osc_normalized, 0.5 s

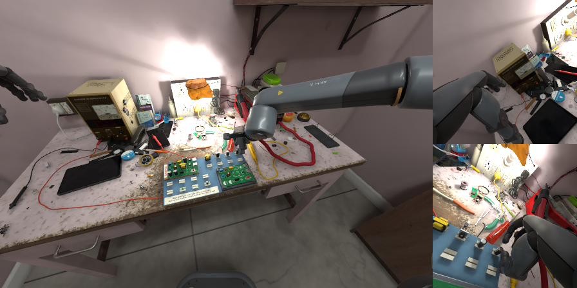R 551 -92 51, 1 0 -100, 100 8 1, 6, tips 17 30 107, 25 62 109, 6 43 75, -13 40 66. L 468 499 284, -1 0 -100, -98 -20 1, 96, tips 17 13 122, 29 -106 123, 6 -107 125, -18 -107 121. Base. Head 0 43. Camera 133 0 464, 73 0 -68, 0 -100 0

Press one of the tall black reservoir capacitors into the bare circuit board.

[0.000, 0.001, -0.059, 0.000, 0.000, 0.000, 0.87, 0.000, 0.000, 0.000, 0.000, 0.000, 0.000, 0.000, 0.000, 0.000, 0.000, 0.000, 0.000, 0.000, 0.000, 0.000, 0.000, 0.000, 0.000, -1.00, 0.000, 0.000, 0.000, 0.000, 0.000, 0.000, 0.000, 0.000, 0.000, 0.000, 0.000, 0.000, 0.000, 0.000, 0.000, 0.000, 0.000]
